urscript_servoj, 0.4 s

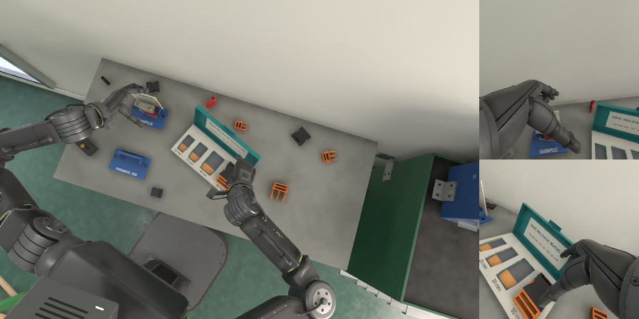R joints 58 40 -70 124 39 -72 72, 467 -29 954, -3 28 -96, 98 21 3, 52, tips 13 -4 105, 13 86 105, 5 37 62, -8 34 56, -18 33 50. L joints 7 75 1 138 54 -68 92, 461 272 1062, 29 -51 -81, -86 -51 0, 81, tips 13 10 103, 18 -89 104, 3 -90 105, -11 -90 102, -24 -88 86. Torso joints 733. Base. Camera 370 -91 1911, 14 7 -99, 56 -83 2
servoj([1.0187, 0.6997, -1.2231, 2.1655, 0.6865, -1.2601, 1.2616]) # right
rq_move(89) # right
set_thumb([0.013, -0.004, 0.105]) # right
set_index([0.013, 0.086, 0.105]) # right
set_middle([0.005, 0.037, 0.062]) # right
set_ring([-0.008, 0.034, 0.056]) # right
set_little([-0.018, 0.033, 0.050]) # right
servoj([0.1140, 1.3161, 0.0250, 2.4015, 0.9419, -1.1810, 1.6111]) # left
rq_move(0) # left
set_thumb([0.013, 0.010, 0.103]) # left
set_index([0.018, -0.089, 0.104]) # left
set_middle([0.003, -0.090, 0.105]) # left
set_ring([-0.011, -0.090, 0.102]) # left
set_little([-0.024, -0.088, 0.086]) # left
set_torso([0.733])
set_base([0.000, 0.000, 0.0000])

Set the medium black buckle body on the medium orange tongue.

servoj([1.3127, 0.7037, -1.3072, 2.0202, 1.0156, -1.2163, 0.8266]) # right
rq_move(94) # right
set_thumb([0.013, -0.003, 0.105]) # right
set_index([0.013, 0.084, 0.105]) # right
servoj([0.1098, 1.3147, 0.0248, 2.4017, 0.9382, -1.1790, 1.6111]) # left
set_torso([0.734])
set_base([0.000, 0.000, -0.0001])
